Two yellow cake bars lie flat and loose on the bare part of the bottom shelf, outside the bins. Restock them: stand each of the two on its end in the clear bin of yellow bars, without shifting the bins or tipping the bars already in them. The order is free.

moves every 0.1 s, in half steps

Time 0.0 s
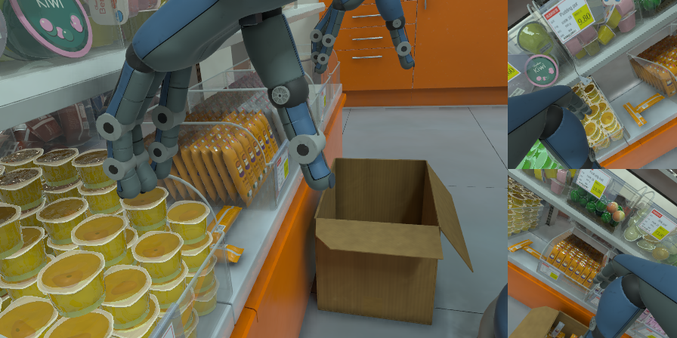C522 R556536480500600500404500529154t526483696i537667699m507668700r478668694e596362476 L491539349500600500596500472154t526517696i537333699m507332700r478331694e550368324

R503498500 L503496500
Li499500500m500503500
Li496500500m500531498r500517502
Li493500499m501569477r500566490
Li492500499m503584440r502592454
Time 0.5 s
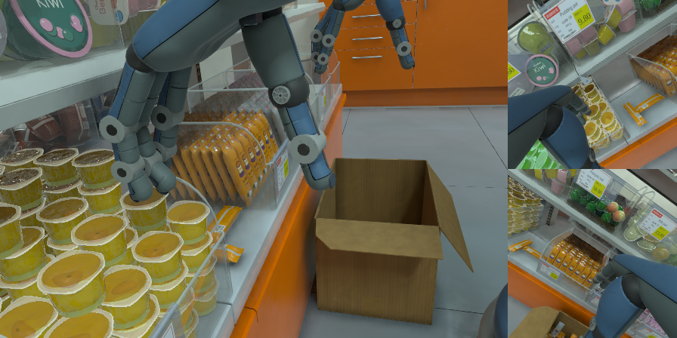C522 R556536480500600500404500529154t526483696i537667699m507668700r478668694e596362475 L491539349500600500596500472139t526517696i533334698m507372694r478362695e550368323

Li494499499m503558434r504575417
Li497500500m502523456r504532429
Lm501505483
Lm500501491r500500491
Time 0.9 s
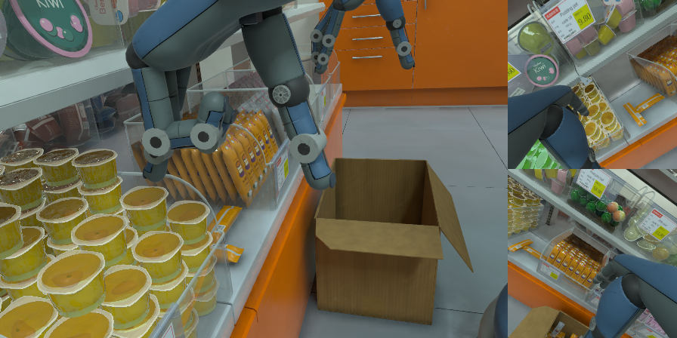C522 R556536480500600500404500529154t526483696i537667699m507668700r478668694e596362475 L491539349500600500596500472111t527518696i527333697m510430628r482435611e550368324

Lt500499500m500500493r500500498
R502496503 L501498504t500491502i500508502
R503496508500498500500 L503498510t500485502i500511502
R506494513500494500500 L506500518t500487501i499513501
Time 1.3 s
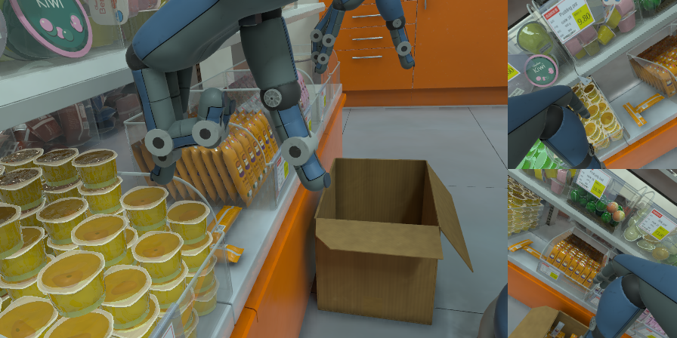C522 R556536481500600500404500528154t526483696i537667699m507668700r478668694e596362476 L491539349500600500596500472096t526510698i527346701m510430620r482435607e550369324

R509492521500492500500 L511502527503500500500
R512490531498488501500 L516506536t500497500i500503498
R515488539498486501500 L519508546503500500500i500507499
R518486549498482501500 L522510557504500499500t500496498i500510499
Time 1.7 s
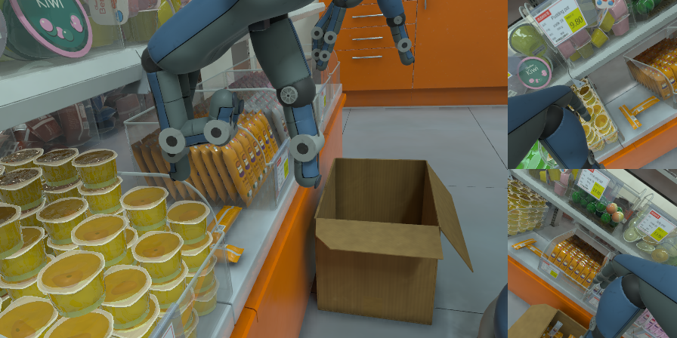C522 R558535486500600500402500521154t526483696i537667699m507668700r478668694e600361485 L493541355500600502596500472084t526501698i526353700m510430620r482435607e549370328

R519484554500480500500 L524510565t500490500i500511500
R520482561500478500500 L526510569504500499500t500488500i500512500
R521482562500478500500 L527512573504502499500t500488500i500513500
R524482565500476500500 L529514572506502498500t500490500i500512499
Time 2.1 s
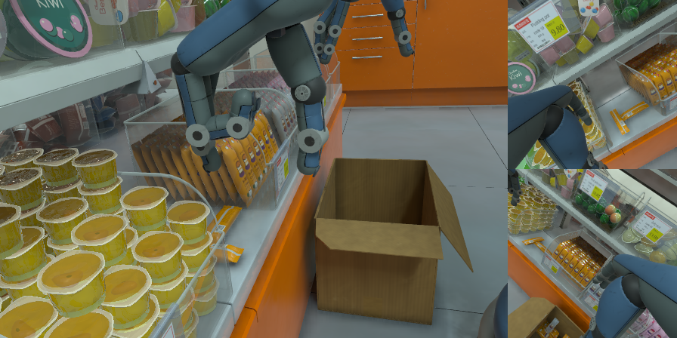C522 R560533495500600500400500508154t526483696i537667698m507668700r478668694e609359502 L496543366501600504596500472066t527490698i526367700m510430620r482435607e549372338

R522480564500476500500 L527514573506502498500t500490500i502512490
R521480562500476500500 L526512571507500499500t500490500i503512484
R521480562498478501500 L526514571507500499500t500490497i502506488
R523480561498478501500 L523516568t501490492i501503491
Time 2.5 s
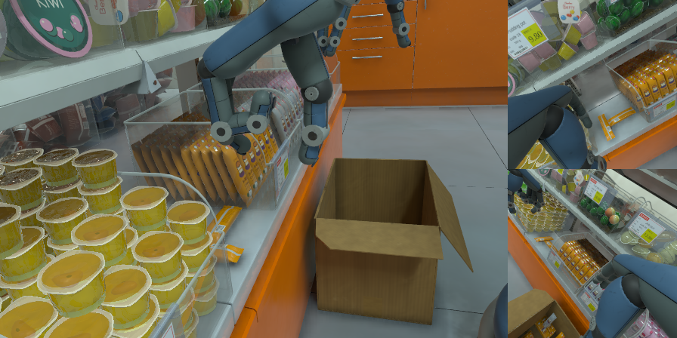C522 R565529508500600500401500489154t526483696i537667698m507668700r478668694e625358521 L502546382502600508596500471042t527475697i529385685m510430620r482435607e550375346

R521480559498478501500 L520518564506500498500t502490485i501502494
R521482555500480500500 L512520557t502491482
R517482550500482500500 L506526549506500498500t501492497i501504498m500500498r500500499
R514484540500486500500 L494530541t499501503i499500500m501500500r499500500
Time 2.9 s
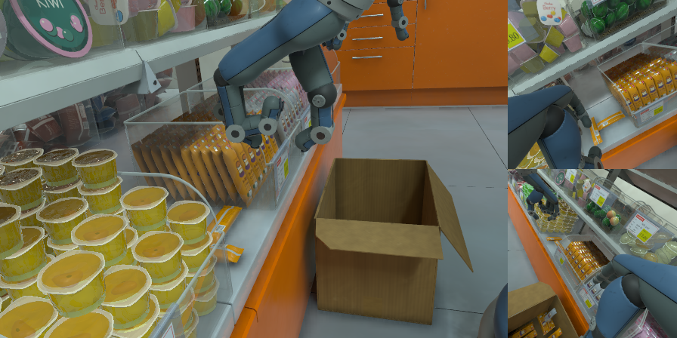C522 R568527518500600500403500476154t526483696i537667698m507668700r478668694e647363541 L504550392503599510596499472029t529463680i530388679m510430620r482435607e550380354

R512486534501488502500 L485534530506500501500t500500496i500499500r500501500
R509490524500492503500 L476538521t501501494m500500501r500500501
R507492515500496503500 L470542516506500501500t501500495
R503494508 L466544512t500500498
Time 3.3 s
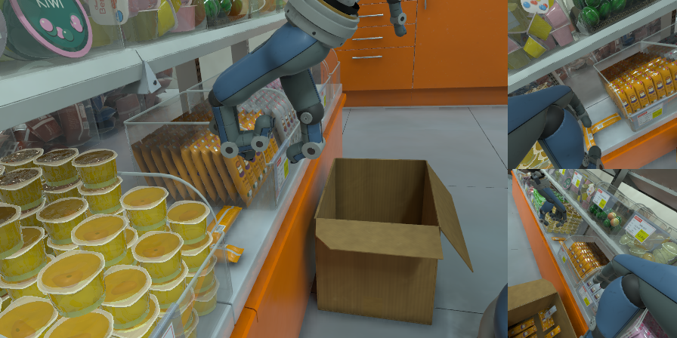C522 R570525524500600500405500468154t526483696i537667698m507668700r478668694e665372553 L500558399504599512596499471029t530463679i530387679m511430620r481436607e547389355

R501494502501500502500 L463544509
L462544507504500502500r500500499
L461544508
L462544507504500502500
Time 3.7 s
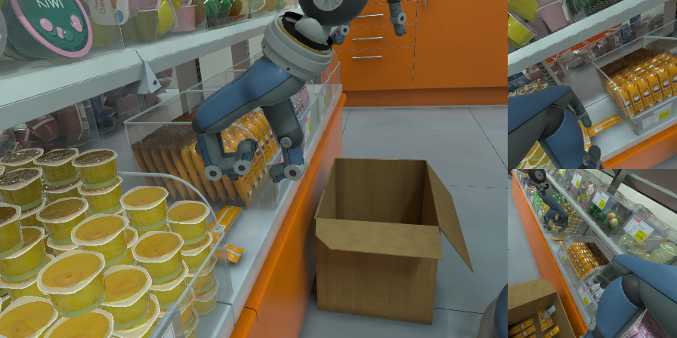C522 R570525525499600500405499468154t526483696i537667698m507668700r478668694e665372553 L493568401505599514596499471028t529463677i530387679m511430620r481435606e543399353

L463544509
L462544507
L462542507504498502500
L462540507
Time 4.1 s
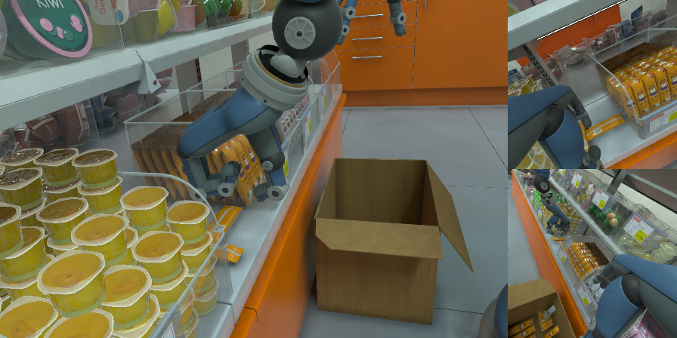C522 R570525525499600500405499468154t526483696i537667698m507668700r478668694e665372553 L486577404506599515596498471028t529463677i530387679m511430620r481435606e541410352

R503496498 L464536506
L468532505
L470528504
L470524504
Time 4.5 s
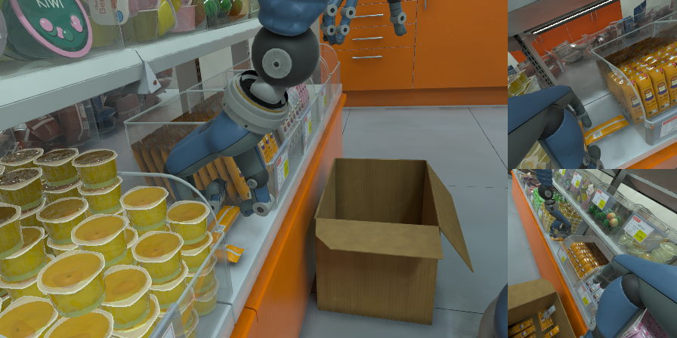C522 R570525525499600500405499468154t526483696i537667698m507668700r478668694e666372553 L480584405506599516596498471028t529463677i530387679m511430620r481435606e540419351

L471522502502500503500
L473518501
L477516500
L481512502
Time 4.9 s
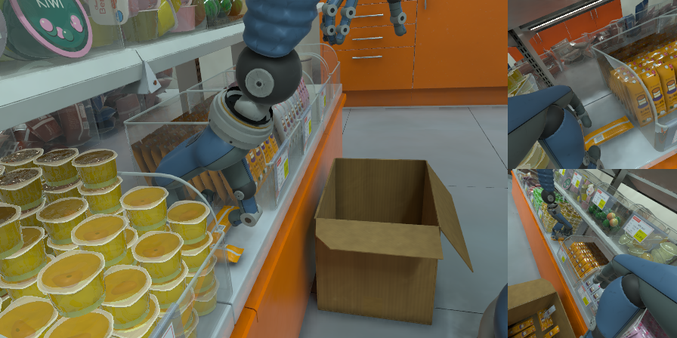C522 R570525525499600500405499468154t526483696i537667698m507668700r478668694e666372553 L475588406506598516596499471028t529463677i530387679m511430620r481435606e539426350

R500498497 L484510502
L487506500
L492504499
R502496496 L496502498
